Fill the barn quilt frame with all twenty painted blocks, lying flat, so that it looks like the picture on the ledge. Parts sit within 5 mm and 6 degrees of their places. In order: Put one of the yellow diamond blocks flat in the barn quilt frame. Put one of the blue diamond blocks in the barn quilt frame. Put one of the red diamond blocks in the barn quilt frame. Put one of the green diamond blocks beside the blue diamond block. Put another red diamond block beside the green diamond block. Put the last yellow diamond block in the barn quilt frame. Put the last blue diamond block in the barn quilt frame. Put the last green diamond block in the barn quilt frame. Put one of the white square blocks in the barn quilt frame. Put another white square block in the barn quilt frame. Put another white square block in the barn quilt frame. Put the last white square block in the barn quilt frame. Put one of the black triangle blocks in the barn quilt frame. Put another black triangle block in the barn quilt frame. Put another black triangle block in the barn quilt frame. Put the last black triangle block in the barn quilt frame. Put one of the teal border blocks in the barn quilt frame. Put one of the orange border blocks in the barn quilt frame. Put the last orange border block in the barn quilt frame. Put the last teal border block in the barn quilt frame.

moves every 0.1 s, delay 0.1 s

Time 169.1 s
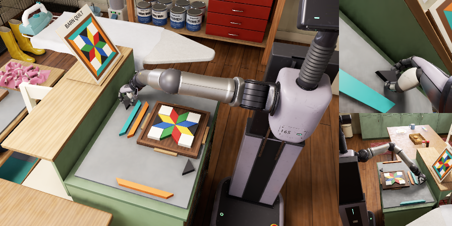C546 R446737506500600500409500542028t513519604i520560605m505559605r492534554e501655444

R501493499t501515497i499492499m500492498r500500498
R501486499r500500498
R501476498r500500498e502488492
R504470495501503501500t501515496r500500498
R514473483501511502500
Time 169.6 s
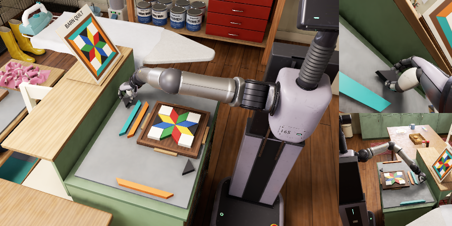C546 R447731505500600500409500542028t513519604i520559606m505559605r492534551e502651441

R525480470502520504500i499493498r500500498
R533489459503526505500
R537495455504528504500
R539499454504529503500r500501498
R539501454504530503500
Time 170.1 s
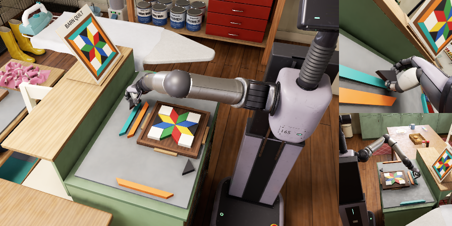C546 R459726490494600505430492571027t513519604i520560605m505559605r492534549e508640420

R539501454505530503500
R539501454505530502500
R539501454506530502500r500501499
R538501454505530502500
R538500454506530501500e524484480
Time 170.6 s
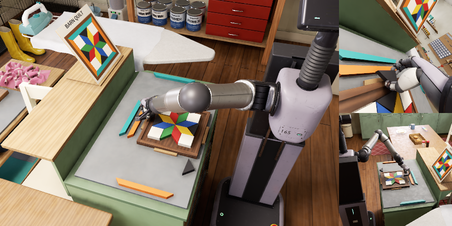C546 R475726471494599516468483593027t513519604i520560605m505559605r492536547e520635400

R537500454506531500500
R537500454506531500500
R536500455505530500500
R532500459505526499500
R527500465504523499500
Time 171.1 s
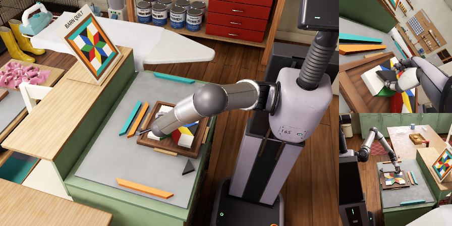C546 R491726453502597526510474596027t513519604i520560605m505559605r492536547e528631394

R521500473503517499500
R515500480502513499500
R510500488501508499500e499499502
R506500493500505499500
hold
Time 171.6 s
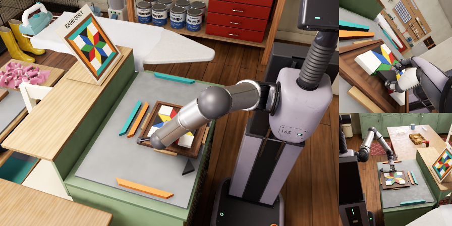C546 R498726444508596528528471592027t513519604i520560605m505559605r492536547e529631393

hold
hold
R501503500
R502507500
R502511500501500501500
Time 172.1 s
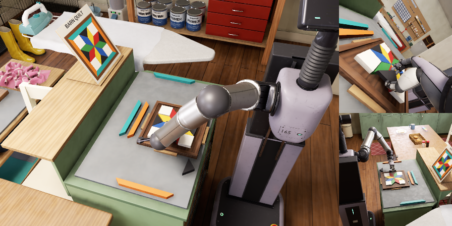C546 R498727444509596528528471591027t513519604i520560605m505559605r492536547e528631393

R501513499
R501513500
R501510500
R502506502
R502503504
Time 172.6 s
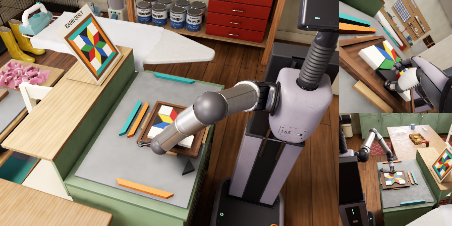C546 R498732444508595529528470591027t513519604i520560605m505559605r492536547e527636392

R503501505
R502500504
hold
R501500502
hold
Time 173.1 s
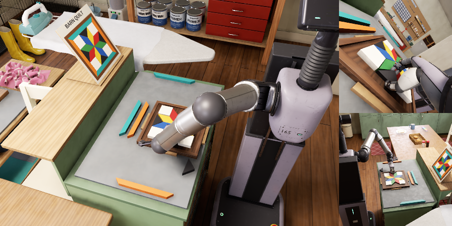C546 R498733446508596529528470591027t513519604i520559605m505559605r492536547e526636392

hold
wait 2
Rt500511498i499494499m501494499
Rt500504500i500498500m500498500
R501500500t500499500i500501500m500501500
Rt500498500i500502500m500502500
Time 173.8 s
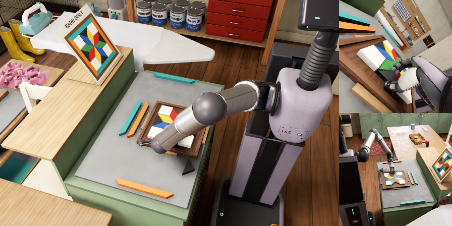C546 R498733446508595529528470591029t513518605i520560605m505559605r492536547e526636392

Rt500497500i500504500m500504500
Rt500496500i500504500m500505500
Rt500495500i500506500m500508500r500499504
Rm500505500
Rr500499504
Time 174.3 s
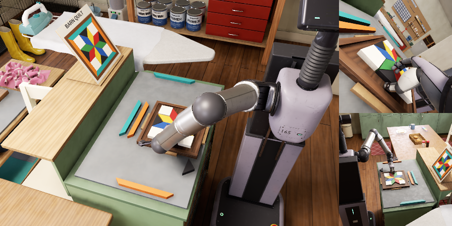C546 R498733446508596528528470591041t512513605i521566605m505567605r492535549e526636392

Rr500499505
hold
Ri499500500r500500504
Rr500500502
hold
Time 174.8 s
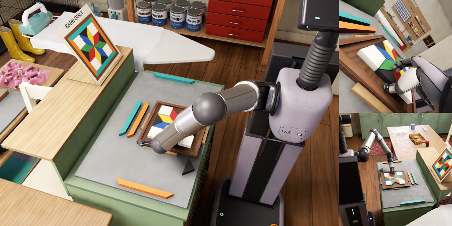C546 R498733446508596528528470591044t513511605i520568605m505568605r492534555e526636392

hold
R501493500t500495500i500505500m501504500
R502487498499499500500
R508482491497496501500
R515482481495492501500m500502500e524474498
R523487468492486502500e534470495
